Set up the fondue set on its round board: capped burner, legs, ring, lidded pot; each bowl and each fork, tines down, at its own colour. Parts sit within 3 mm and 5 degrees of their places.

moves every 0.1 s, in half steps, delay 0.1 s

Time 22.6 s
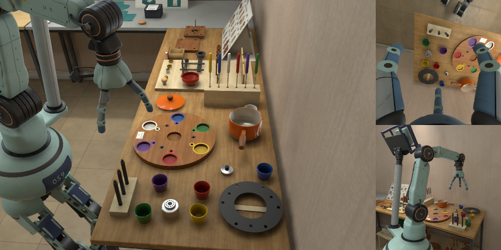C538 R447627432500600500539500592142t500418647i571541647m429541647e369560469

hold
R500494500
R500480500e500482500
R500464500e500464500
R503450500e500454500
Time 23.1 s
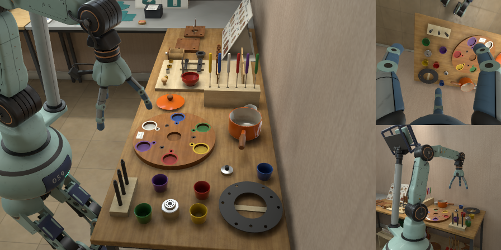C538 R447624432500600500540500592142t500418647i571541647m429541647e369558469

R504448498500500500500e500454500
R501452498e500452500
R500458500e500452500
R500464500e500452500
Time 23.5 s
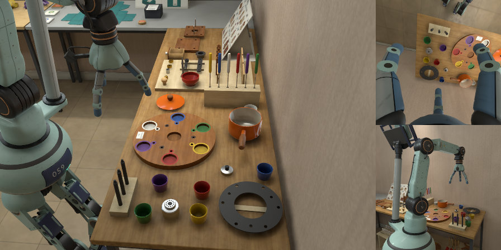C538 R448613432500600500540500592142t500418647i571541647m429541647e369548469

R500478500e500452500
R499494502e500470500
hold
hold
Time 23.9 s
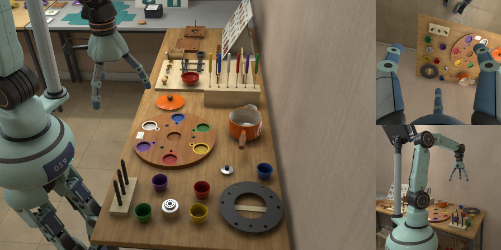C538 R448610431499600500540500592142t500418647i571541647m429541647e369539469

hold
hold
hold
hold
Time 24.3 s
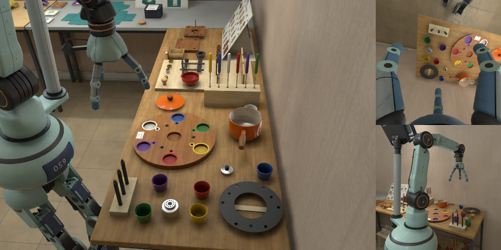C538 R447609432500600500539500592142t500418647i571541647m429541647e369539469

hold
hold
hold
hold
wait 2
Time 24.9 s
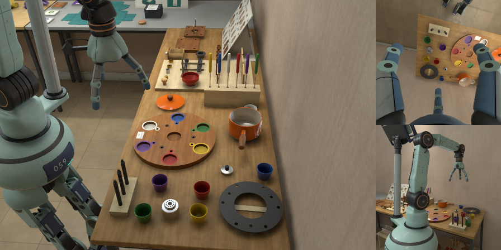C538 R447609432500600500539500592142t500418647i571541647m429541647e369539469

hold
R508518496500498500500t500507500i494497500m506497500
R516538492500496500500t500512500i490494500m510494500
R521562488500494500500t500511500i490494500m510494500
R527580487500492500500t500509499i491495499m509495499
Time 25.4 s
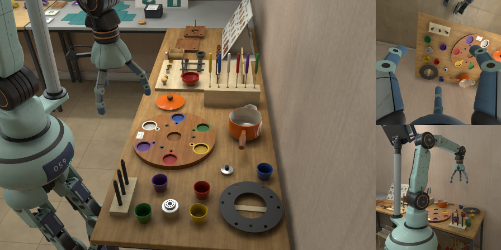C538 R450615431500600500538500593129t500428647i563536647m437536647e371540468

R529590484500490500500t500506500i491495500m509495500
R532594483500490500500t500505500i490495500m510495500
R532594483500492500500t500505500i490494500m510494500
R532592483498492499500t500507500i490494500m510494500
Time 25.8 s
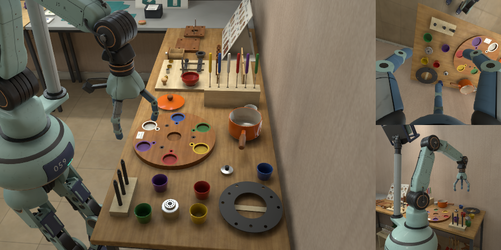C538 R456635427499600500531500595106t500436647i551530647m449530647e381543463

R530594482500490497500t500508500i492495500m508495500
R533594482500490497500t500508500i496498500m504498500
R533594482498490499500t500508500i497498500m503498500
R533592482498490499500t500499500i499499500m501499500
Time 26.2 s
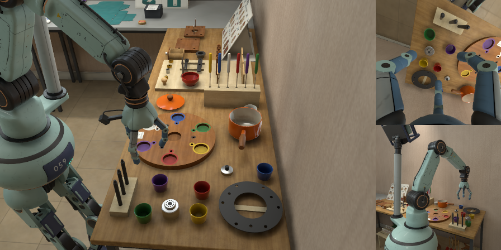C538 R463655424500600500524500597087t500445647i543525647m457525647e394549457

R533592482500490500500t500503500i490494499m510494499
R534592480501492498500t500503500i499500500m501500500
R534592480500492497500i501501500m499501500
R534592480498490499500t500504500
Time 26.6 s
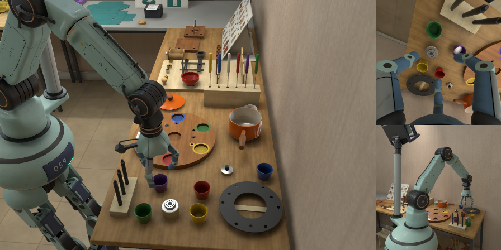C538 R470676420499600501517499599077t500449647i539522647m461522647e407558450

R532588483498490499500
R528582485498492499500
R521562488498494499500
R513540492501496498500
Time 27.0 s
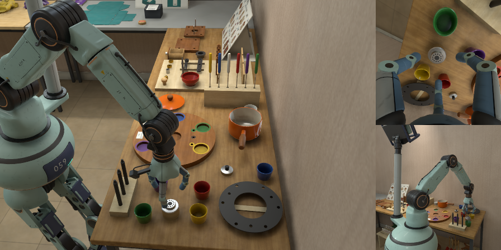C538 R477695416499600500510500600079t500452647i541524647m459524647e420573444

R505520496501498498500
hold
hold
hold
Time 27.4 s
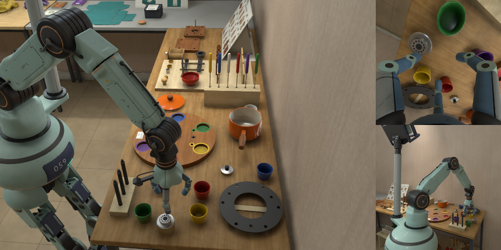C538 R478698415500600500509500600079t500452647i541524647m459524647e422575443

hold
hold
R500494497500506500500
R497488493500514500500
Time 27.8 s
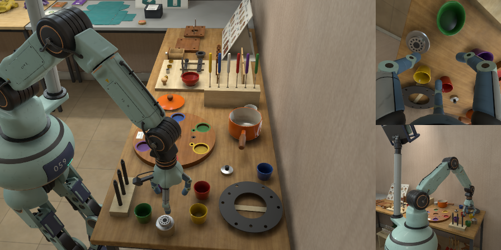C538 R478698415500600500509500600079t500452647i541524647m459524647e422575443

R494486484500520500500
R492488477500524500500
R493492475500524500500
R495496477500524500500
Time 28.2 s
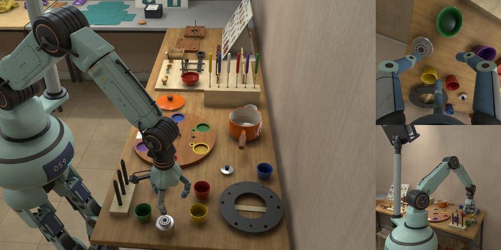C538 R476695411500600500525500597079t500452647i541524647m459524647e420574442

R494500474500528500500
R492504470500532500500
R492506467500530500500
R492506470500528500500
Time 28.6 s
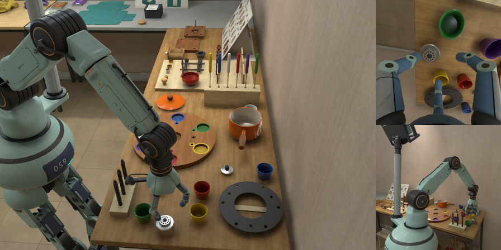C538 R475695405500600500545500589079t500452647i541524647m459524647e419575439

R495506479500522500500
R498506489499514502500
R499504494
R500502500500502500500
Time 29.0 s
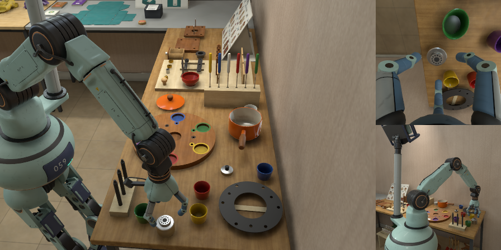C538 R474697401500600500557500582079t500452647i541524647m459524647e419576436

hold
R500500500
hold
R501506498500508500500
R500512497500516500500
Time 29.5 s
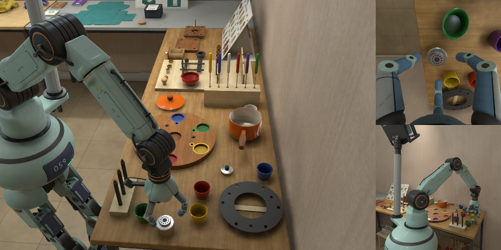C538 R474697401500600500558500582079t500452647i541524647m459524647e419577436

R498518496500526500500
R498522496500532500500
R500534497500526500500
R501544498500518500500
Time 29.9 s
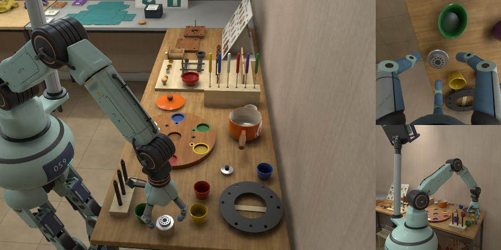C538 R474700401500600500571500570079t500452647i541524647m459524647e420579435

R501546498
R500540500
R500524500
R500508500
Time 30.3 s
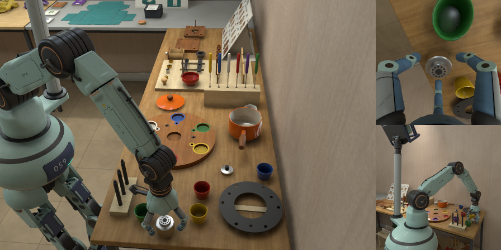C538 R474710400500600500577500564079t500452647i541524647m459524647e423585433

hold
R500500500t500506500i495497500m505497500
Rt500512500i490494500m510494500
Rt500512500i490494500m510494500
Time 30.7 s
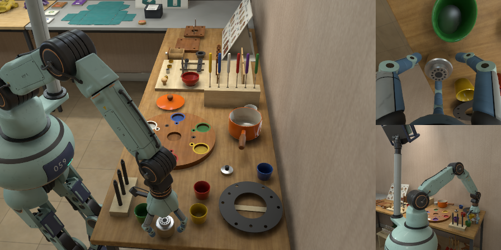C538 R474711400500600500576500564074t500456647i539523647m461523647e424585433

Rt500513500i490494500m510494500
Rt500502500i498499500m502499500
Rt500507498i492495498m508495498
Rt500514495i482489493m518490493
Rt500522491i473484487m527484487
hold
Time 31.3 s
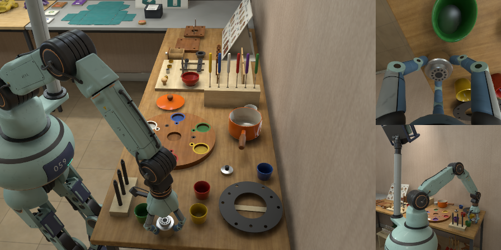C538 R474711400500600500576500564050t500468646i529517646m471517646e424585433

hold
R501484508
R502470521
R505464548
R509462573
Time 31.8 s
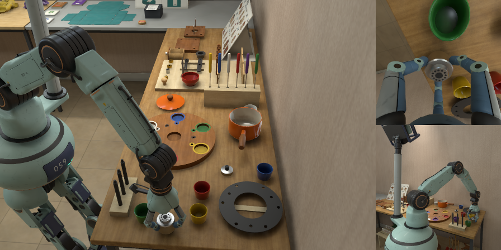C538 R474708402500600500576500565049t500469646i529517646m472516646e423583434

R512462590
R511464599
R508470602
R506476602
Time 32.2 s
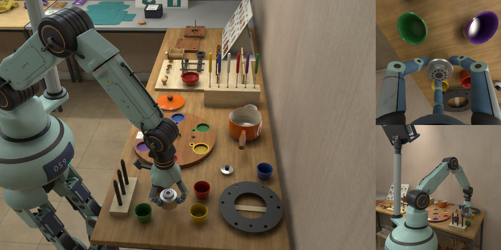C538 R476700420500600500576500564049t500469646i529517646m471516646e422574445

R503482606
R502490607
R500498606
R497504604
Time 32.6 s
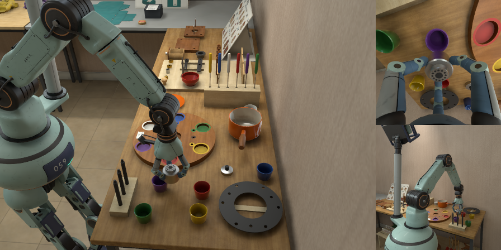C538 R477696443500600499576500564049t500469646i529517646m472516646e421569457

R496508605
R498510606
R502510604
R502510607
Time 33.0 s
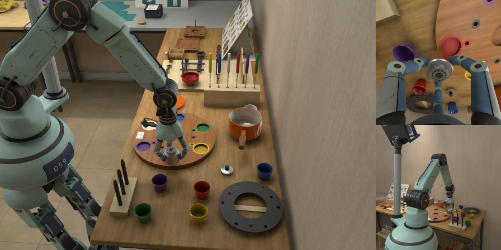C538 R477698466500600499576500564049t500469646i529517646m472516646e422567468

R502508604
R500508606
R502508600503500500500
R503510593
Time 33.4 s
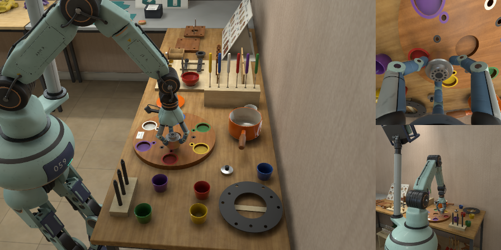C538 R477700489500600499576500564049t500469646i529517646m472516646e424569480

R502512570
R502510548
R501504523
R501500506
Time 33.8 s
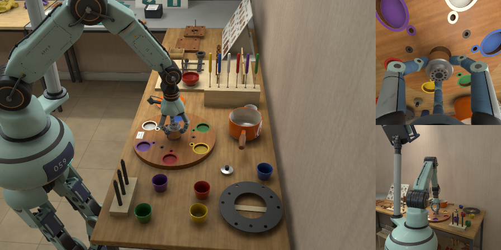C538 R477702505500600500577500564049t500469646i529517646m472516646e425572488

hold
hold
R497510498500502500500m526486488
R493520495
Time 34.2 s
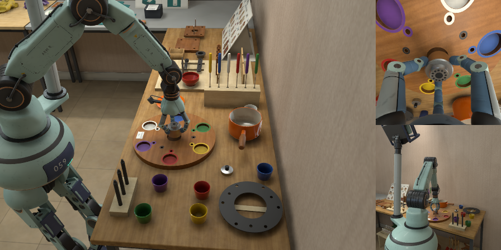C538 R477702506500600501576500564049t500469646i529517646m472516646e426572488

R495522497
R498518499498500499500
R500516500
R500514500
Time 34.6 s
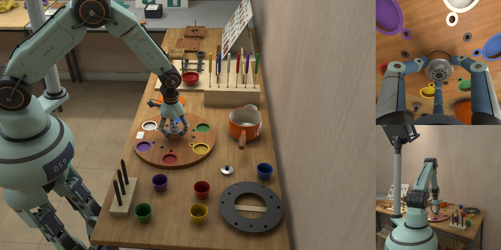C538 R477707505500600500577500564049t500469646i529517646m472517646e427574489

R500508500
hold
hold
R498502499t500510497i486492495m514492495
Rt500499500i499500500m501500500
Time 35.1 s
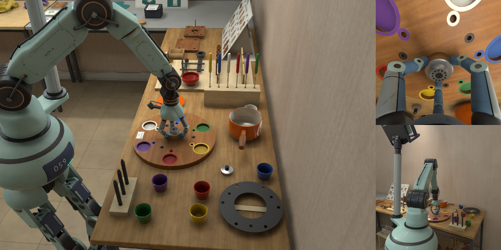C538 R477709505501600500577499564049t500469646i529517646m471517646e428575489

Rt500498500i502501500m498501500
R500502500t500496500i503502500m497502500
Rt500494500i505502500m495503500
Rt500494500i504502500
hold
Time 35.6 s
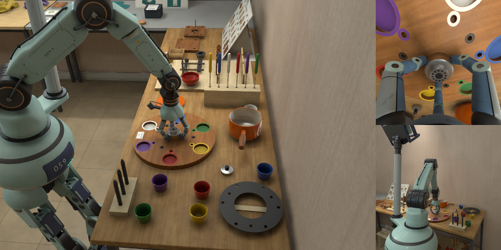C538 R477709505501600500577500564058t500464646i532519646m468519646e428576489

hold
R500496500t500498500i502501500m498501500
R500492500
R500482500
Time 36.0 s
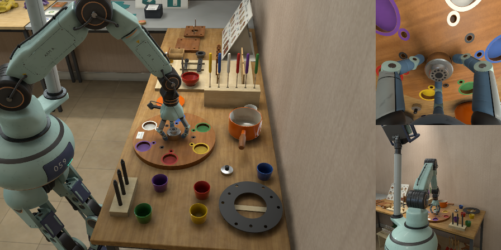C538 R477708505501600500577500564066t500459646i536520646m465521646e428575489

R500466500
R504456498t500511501i490494501m510494501
R511454498
R530456489t500511500i490494500m510494500
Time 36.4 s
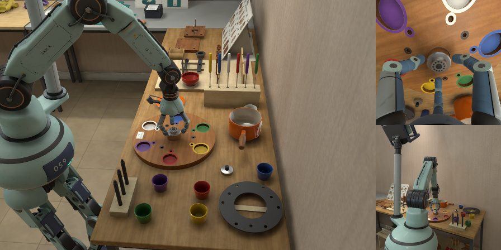C538 R477701505501600500577499564057t500464647i532518647m468519647e425571488

R554464480t500503499i496498499m504498499
R573478466t500510497i488493495m512493495
R581492452t500503499i495498498m504497498
R579504441t500510497i488493495m512493495
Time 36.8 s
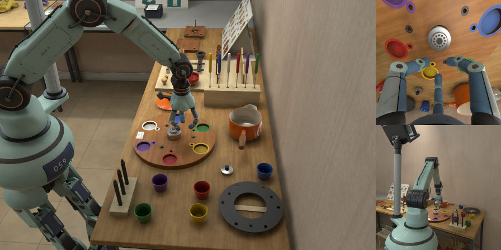C538 R490694499500600500577500564033t500475645i521512645m479512645e426572485

R576512431t500499502i502501503m498501503
R571514428t500503499i496498499m504498499
R568512426t500496502i505503503m495503503
R566510424500500500500
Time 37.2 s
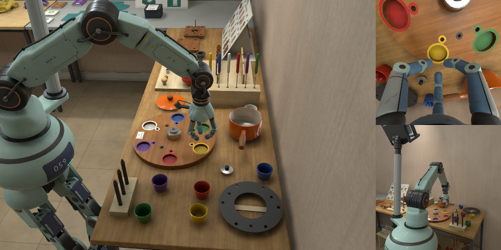C538 R506697485500600500577500564025t500478645i517510644m483510644e434583479

R567508423
R563506425
R560506427
R549506439
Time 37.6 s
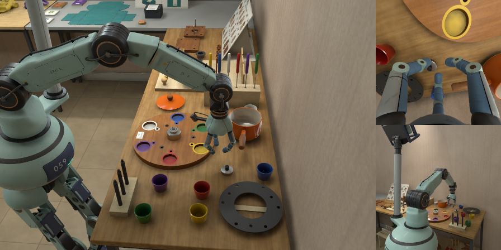C538 R520698468499600500577500564033t500475646i521512646m479512646e441597471

R536508457
R522506476
hold
hold
